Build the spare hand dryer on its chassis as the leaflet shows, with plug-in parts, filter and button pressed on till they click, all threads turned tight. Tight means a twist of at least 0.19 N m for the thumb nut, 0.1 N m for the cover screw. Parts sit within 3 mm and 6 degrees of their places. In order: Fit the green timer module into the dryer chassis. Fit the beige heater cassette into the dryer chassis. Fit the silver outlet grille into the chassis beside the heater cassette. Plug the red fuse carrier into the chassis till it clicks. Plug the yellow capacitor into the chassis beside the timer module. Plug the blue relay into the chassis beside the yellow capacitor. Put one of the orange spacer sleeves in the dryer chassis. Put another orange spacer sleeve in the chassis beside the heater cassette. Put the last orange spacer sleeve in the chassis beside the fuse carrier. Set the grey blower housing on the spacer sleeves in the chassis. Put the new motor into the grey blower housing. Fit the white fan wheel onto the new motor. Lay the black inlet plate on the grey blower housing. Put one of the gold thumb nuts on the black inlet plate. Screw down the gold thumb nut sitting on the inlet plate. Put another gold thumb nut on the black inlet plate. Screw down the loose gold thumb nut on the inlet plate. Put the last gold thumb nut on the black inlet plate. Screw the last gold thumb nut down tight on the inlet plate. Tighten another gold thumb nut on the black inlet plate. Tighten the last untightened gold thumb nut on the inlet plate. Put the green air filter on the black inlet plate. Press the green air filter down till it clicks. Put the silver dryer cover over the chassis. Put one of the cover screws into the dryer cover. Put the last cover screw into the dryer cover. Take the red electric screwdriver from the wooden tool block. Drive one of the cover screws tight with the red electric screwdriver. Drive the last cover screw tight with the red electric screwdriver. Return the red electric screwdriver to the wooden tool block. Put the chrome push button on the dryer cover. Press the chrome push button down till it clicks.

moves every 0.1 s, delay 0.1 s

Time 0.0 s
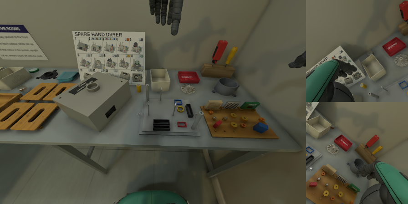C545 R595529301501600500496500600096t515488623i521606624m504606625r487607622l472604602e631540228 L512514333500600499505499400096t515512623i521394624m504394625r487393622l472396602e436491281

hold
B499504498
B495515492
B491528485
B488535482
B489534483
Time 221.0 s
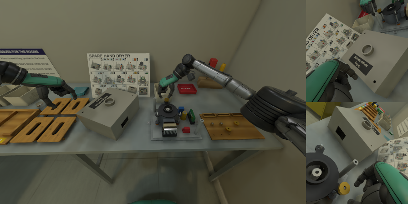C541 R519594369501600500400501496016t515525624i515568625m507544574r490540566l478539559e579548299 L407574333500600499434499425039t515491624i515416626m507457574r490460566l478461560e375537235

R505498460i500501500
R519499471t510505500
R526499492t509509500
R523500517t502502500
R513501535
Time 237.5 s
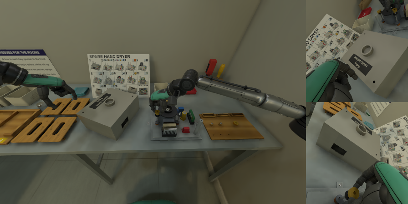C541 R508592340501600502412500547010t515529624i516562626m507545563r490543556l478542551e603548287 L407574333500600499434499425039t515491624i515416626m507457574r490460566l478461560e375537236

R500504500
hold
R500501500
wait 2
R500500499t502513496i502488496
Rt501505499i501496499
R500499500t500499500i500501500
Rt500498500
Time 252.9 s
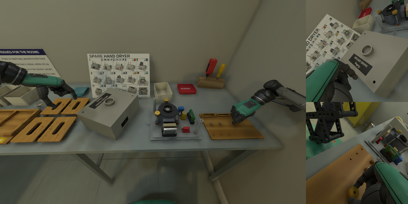C541 R618614341500600500405500470009t515529624i515562625m506545563r490542557l478542551e613551276 L407574333500600499434500425039t515491624i515416626m507457574r490460566l478461560e375537235

R489486500
R476478500e511489488
R461473500
R450472500
R445474499500500500500
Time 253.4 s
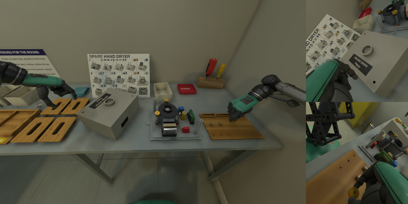C541 R608606341500600501405500470009t515529624i515562625m506545563r490542556l478542551e617548271 L407574333500600499434500425039t515491624i515416626m507457574r490460566l478461560e375537235

R443476500
R443478500e499495503
R442479500e496495507
R442481499e494497509
R442482500e490500514
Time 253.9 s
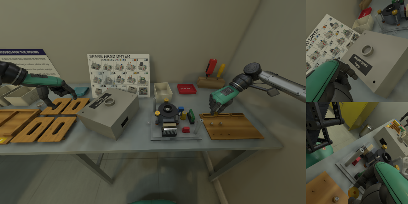C541 R578594341501600501405501470009t515529624i515562625m506545563r490542556l478542551e618545271 L407574333500600499434500425039t515491624i515416626m507457574r490460566l478461560e375537235

R441484500e488499516
R441486500
R442490499
R451496500
R465503500
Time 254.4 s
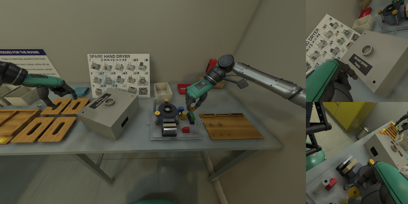C541 R544586340501600501405501470009t515529624i515562625m506545563r490542556l478542551e609546282 L407574333500600499434500425039t515491624i515416626m507457574r490460566l478461560e375537235

R481507500
R493504499
hold
hold
hold
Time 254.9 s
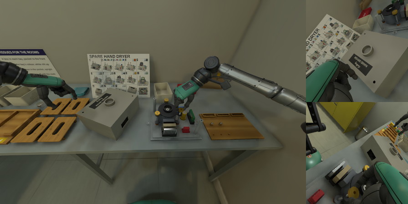C541 R536588340501600501405501470009t515529624i515562625m506545563r490542556l478542551e607547284 L407574333500600499434500425039t515491624i515416626m507457574r490460566l478461560e375537235

hold
R500500501
R500501501499500500500
R500503500
R500504500
R500505500
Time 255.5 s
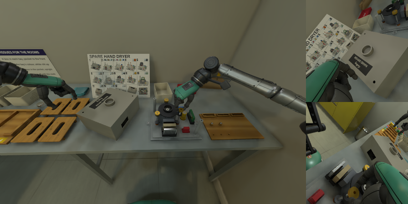C541 R536589340501600500405501470009t515529624i515562625m506545563r490542556l478542551e606547284 L407574333500600499434500425039t515491624i515416626m507457574r490460566l478461560e375537235

R500505500
R501505499
R501505499
R500505500
R500504500
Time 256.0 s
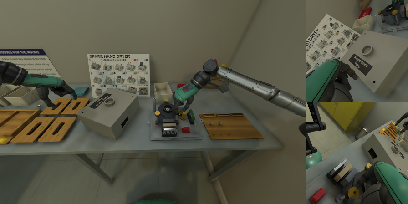C541 R537591340501600500405501470009t515529624i515562625m506545563r490542556l478542551e606548284 L407574333500600499434500425039t515491624i515416626m507457574r490460566l478461560e375537235

R500504500
R500503500
R500502500
hold
hold
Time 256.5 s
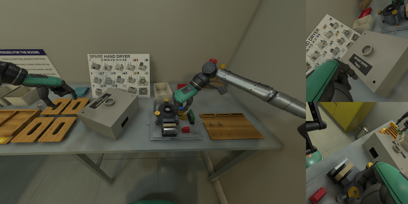C541 R536593341501600500405501470010t515529624i515563626m506545563r490542556l478542551e606549284 L407574333500600499434500425039t515491624i515416626m507457574r490460566l478461560e375537236

R500500500t500508498i501491498
Rt499500500i500499500
Rt500499500i500501500
Rt500499500i500502500
Rt500498500i500502500
Rt500497500i500502500
R499500504t500497500i500503500e498496503
R498500509501500500500t500499500i500504500m500500502r500499504l501498502
R497500512i500503500m500499507l500499503
R496501511m500499509r501497504l501498505
